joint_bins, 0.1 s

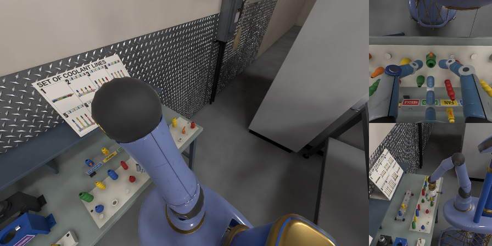R joints -27 11 -33 141 11 31 -76, 342 -21 80, 0 0 -100, 49 87 0, 38, tips 0 -27 147, 24 14 147, -23 14 147. Torso joints 531. Base. Camera -10 90 729, 43 -52 -74, -77 -64 0

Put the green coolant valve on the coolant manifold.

132 133 133 129 135 122 122 49 128 129 128 128 128 128 129 128 128 128 128 128 128
